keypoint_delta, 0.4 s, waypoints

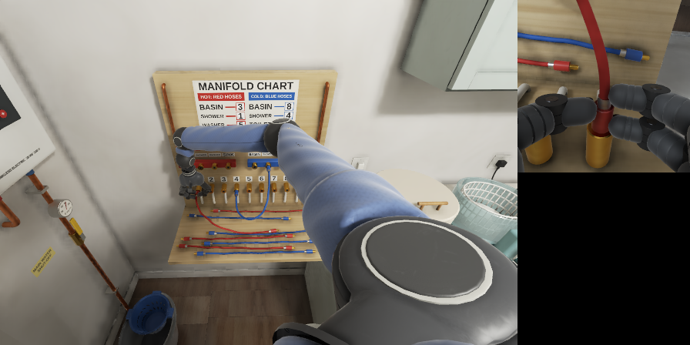R -309 808 884, -1 98 22, -100 0 -5, 9, tips 0 -17 159, 15 13 160, -15 15 161. Base. Head -48 37. Camera 967, 0 60 80, 100 0 0

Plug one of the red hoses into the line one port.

R500500505489501499508501500t500514492i500489494m500487493 B500500500 E502500
